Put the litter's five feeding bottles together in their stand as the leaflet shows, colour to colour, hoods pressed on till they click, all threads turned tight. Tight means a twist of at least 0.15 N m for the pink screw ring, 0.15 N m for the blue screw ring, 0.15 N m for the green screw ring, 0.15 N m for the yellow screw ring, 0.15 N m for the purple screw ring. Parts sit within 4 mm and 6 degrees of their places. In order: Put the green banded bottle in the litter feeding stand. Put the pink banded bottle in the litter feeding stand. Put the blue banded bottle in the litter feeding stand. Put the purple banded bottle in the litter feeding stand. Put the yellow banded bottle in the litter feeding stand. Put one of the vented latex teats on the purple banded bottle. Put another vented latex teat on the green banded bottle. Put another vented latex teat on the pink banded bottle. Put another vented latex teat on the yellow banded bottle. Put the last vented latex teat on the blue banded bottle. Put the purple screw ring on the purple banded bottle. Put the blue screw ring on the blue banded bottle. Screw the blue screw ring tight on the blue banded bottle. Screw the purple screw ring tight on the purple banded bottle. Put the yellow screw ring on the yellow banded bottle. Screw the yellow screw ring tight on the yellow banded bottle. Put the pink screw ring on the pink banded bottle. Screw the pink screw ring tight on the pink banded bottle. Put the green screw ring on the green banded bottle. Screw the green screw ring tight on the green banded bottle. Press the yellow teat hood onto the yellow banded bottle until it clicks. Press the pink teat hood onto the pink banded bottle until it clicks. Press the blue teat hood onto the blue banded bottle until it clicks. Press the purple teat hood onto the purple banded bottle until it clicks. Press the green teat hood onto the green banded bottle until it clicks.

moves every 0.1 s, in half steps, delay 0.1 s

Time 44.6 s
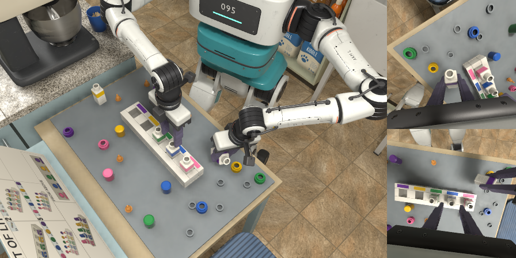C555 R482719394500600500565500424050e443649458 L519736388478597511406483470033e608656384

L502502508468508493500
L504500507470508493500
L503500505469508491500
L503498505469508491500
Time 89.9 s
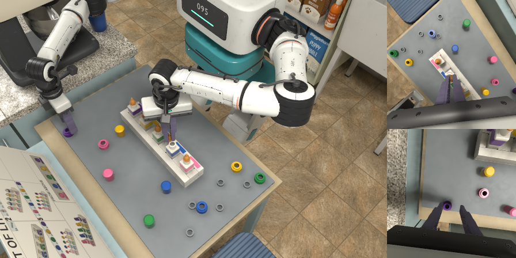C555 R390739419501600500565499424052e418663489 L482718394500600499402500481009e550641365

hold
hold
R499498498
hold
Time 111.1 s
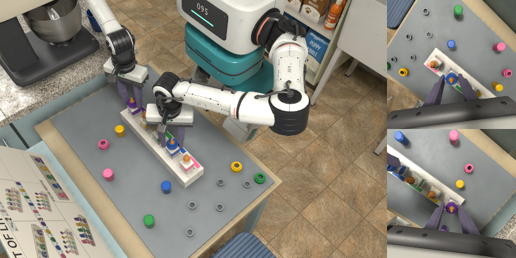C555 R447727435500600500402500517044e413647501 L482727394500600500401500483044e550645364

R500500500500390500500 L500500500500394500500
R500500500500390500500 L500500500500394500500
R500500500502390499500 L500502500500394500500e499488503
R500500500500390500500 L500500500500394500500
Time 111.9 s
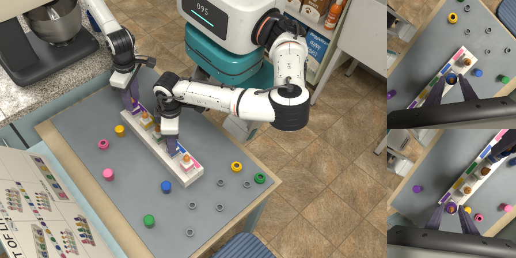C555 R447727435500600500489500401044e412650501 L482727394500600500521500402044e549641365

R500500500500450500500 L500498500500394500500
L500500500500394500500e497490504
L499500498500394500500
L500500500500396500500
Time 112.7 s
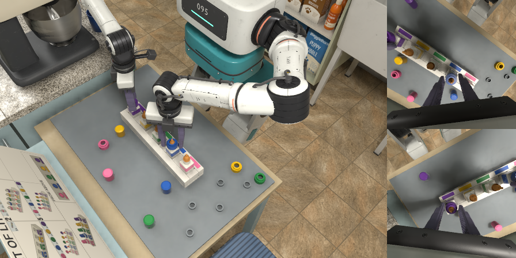C555 R447727435500600500511500401044e412650501 L482727394500600500600500493044e548638366

hold
R500500500500500500460 L500500500500500500460
R500500500500500500460 L500500500500500500460
R500500500500500500460 L500500500500500500460
R500500500500500500466
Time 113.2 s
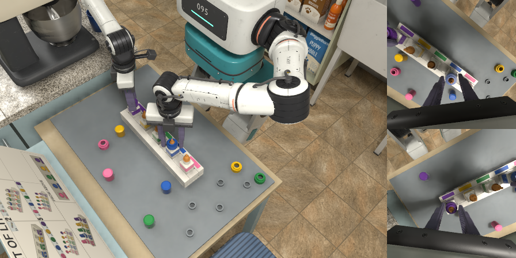C555 R447727435500600500511500401034e412650501 L482727394500600500600500493044e548638366

hold
L500500500500502500490
R500500500500504500500 L500500500500504500490
R500500500500522500500 L500500500500522500490
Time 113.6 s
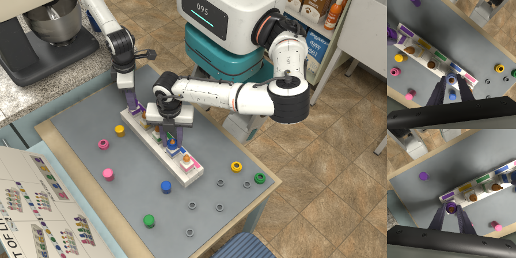C555 R447727435500600500510500401034e412650501 L482727394500600500600500492034e548638366

R500500500500546500500 L500500500500546500500
R500500500500572500500 L499500498500574500500e499506498
R500500500500594500500 L500500500500596500500
R500500500500604500500 L502500499500606500500e499510498
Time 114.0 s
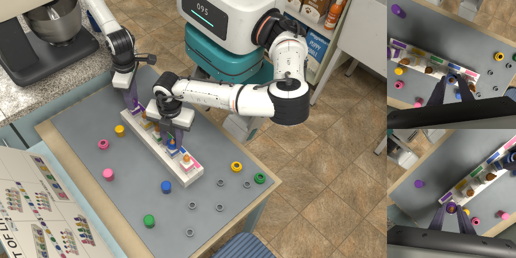C555 R447727435500600500469500405034e412650501 L482727394500600500587500451034e549640365

R500500500500606500500 L502502499500608500500
R500500500500604500500 L500502500500606500500e499508498
R500500500500604500500 L500500500500606500500
R501500502500606500500e504486498 L502500499500608500500
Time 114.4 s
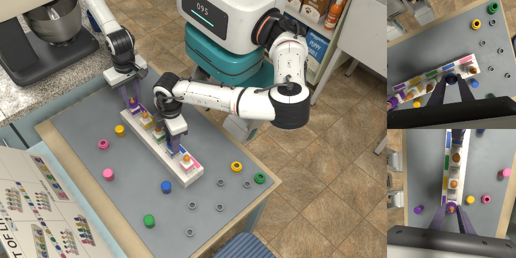C555 R447727435500600500411500455034e412648501 L482727394500600500525500403034e549642365

R501500502500606500500 L502500499500608500500
R503500501500606500500 L502500499499608498500e497504499
R502500499500606500500 L500502500499606498500
R500500500500606500500 L500500500500606500500
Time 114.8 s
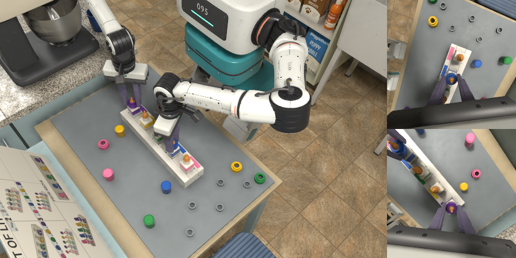C555 R447727435500600500406500533034e413646501 L482727394500600500447500415034e549644364

R500500500500604500500 L500500500500608500500e502504499
R502500499500604500500 L500502500500608500500
R502500499500606500500e504486498 L500500500500608500500
R500500500500606500500 L502500499500606500500
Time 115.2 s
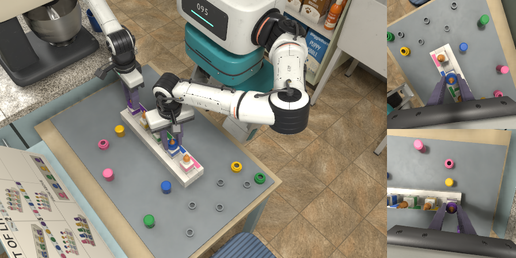C555 R447728435500600500458500591034e414644500 L482728394500600500402500480034e550645364

R500500500500602500500 L502500499500606500500e500502500
R500500500500584500500 L500502500498608501500
R500500500500560500500 L499502498497608499500
R502500499500534500500 L499500498499608498500e499502498
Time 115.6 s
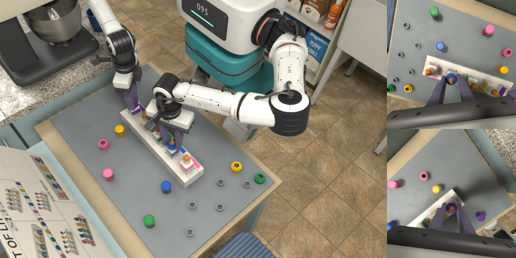C555 R447728435500600500523500597034e414642500 L482728394500600500418499557034e550647364

L501500497500604500500
L501500497498584501500
R500500500 L501500497497560499500
L501500497497534499500
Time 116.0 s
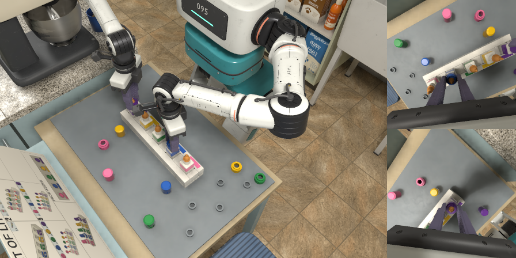C555 R447728435500600500531500595034e414642500 L482728394500600501476499597034e550648363

hold
hold
L502502499500504500518
hold
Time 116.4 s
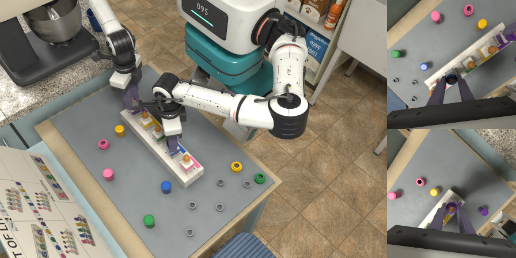C555 R447728435500600500531500595034e414642500 L482728394500600501480499598034e550648363

hold
hold
hold
hold
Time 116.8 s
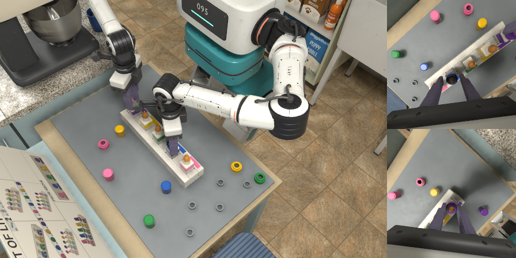C555 R447728435500600500532500595034e414642500 L482728394500600501482499598052e550648363

L500494500
L499474498
L502450499500498500500
L514434497500488500500e520466504
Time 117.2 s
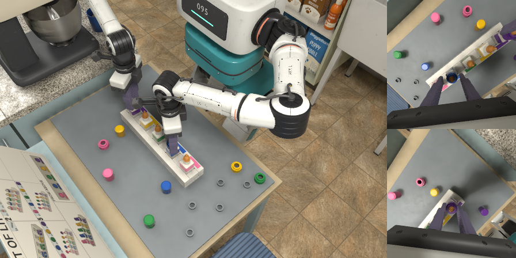C555 R447728435500600500532500595034e414642500 L483720394500600500480500598052e551646364

L533430495500478500500e538464504
L561456493499472498500
L583488488499468498500
L595508485500466500500
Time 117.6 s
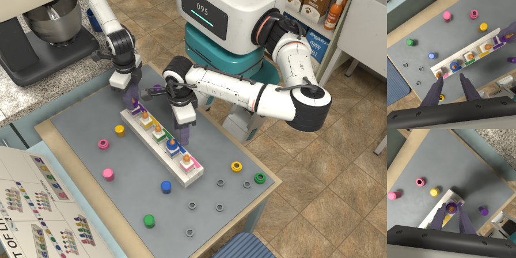C555 R447728435500600500532500595034e414642500 L494713392500600500462500593052e564642363

L596516487502466499500
L592528488501466497500
L585542487499466498500
L577556489499466498500
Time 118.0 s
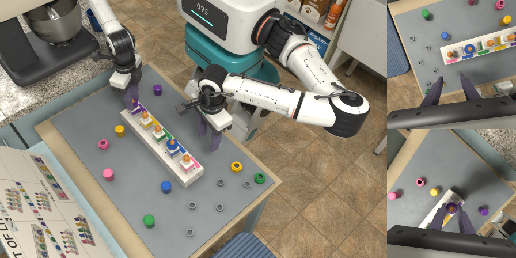C555 R447728435500600500532500595034e414642500 L516720389499600500437500578052e586650366

L569566491501466497500
L564570491501466497500
L562568490500466500500
L554558492500466500500
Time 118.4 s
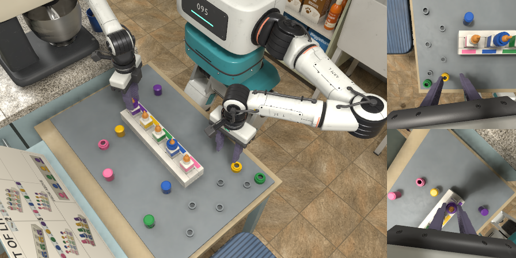C555 R447728435500600500532500595034e414642500 L530735387500600501419499558052e602658372

L542546495500468500500
L521526498499480498500
hold
hold
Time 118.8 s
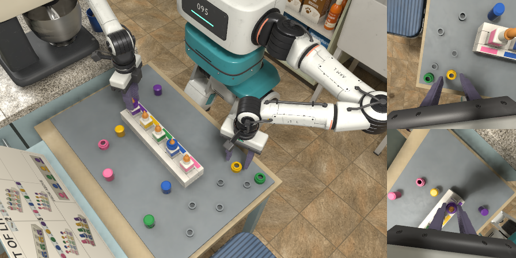C555 R447728435500600500532500595034e414642500 L534740386500600500412500548052e608661375

hold
L501512497
L501524497
L500532500
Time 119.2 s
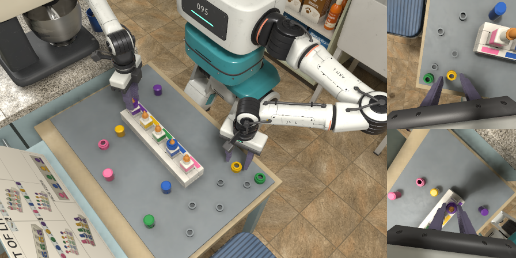C555 R447728435500600500532500595034e414642500 L534742386500600500412500548052e607661375

L501534502
L500530500
L500522500
L500510500
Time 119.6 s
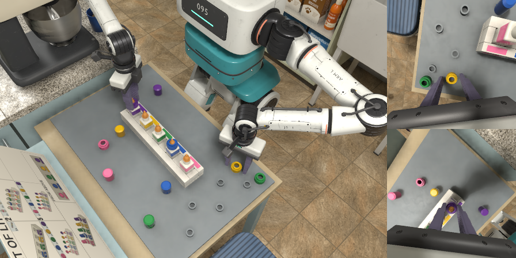C555 R447728435500600500532500595034e414642500 L534749386501600500412500548052e605661374

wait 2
R500500500500502500515 L500500500500500500460
L500500500500500500460
L500500500500500500460
hold
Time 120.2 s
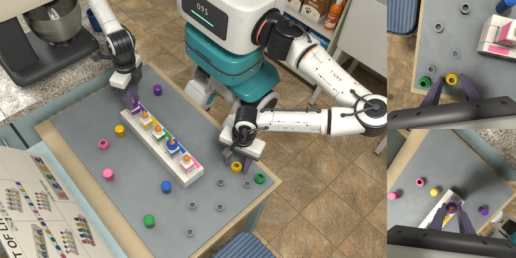C555 R447728435500600500532500595038e414642500 L534749386500600500412500548046e605661374

L500500500500500500460
L500500500500500500490
R500496500 L500496500500500500490
R500474500 L498472501500494500490
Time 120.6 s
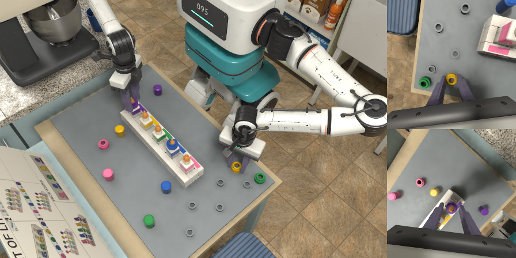C555 R447727435500600500533500594049e414642500 L534749386501600500412500548034e605661374

R499450503 L493444504498486501500
R494432514e502462526 L473428513500476500500
R486428531e502474521 L450424525502468499500e444468467
R474450555e486476567 L431430532502464499500
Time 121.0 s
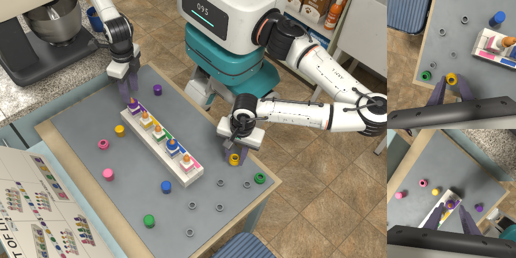C555 R446714438499600500533500594049e414636505 L528735389500600500406500533034e601658371

R461480579 L423438533500462500500
R457494590 L420442537500462500500
R458500592 L418442538500462500500
R458502592 L416446539501462502500e394450487
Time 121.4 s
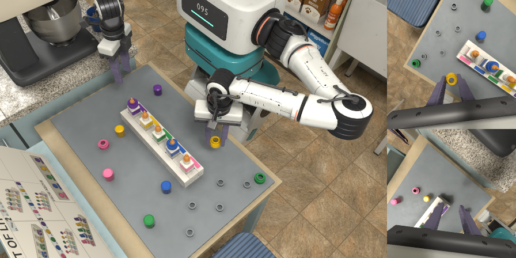C555 R437711457500600499533501594049e410635527 L511721397500600499400500505034e578648364

R458500587 L415452539501462502500e396448497
R465500575 L411466541501464502500e394458505
R473502558 L407482543501464502500e391468513
R484500532 L405492542501462502500e392478520
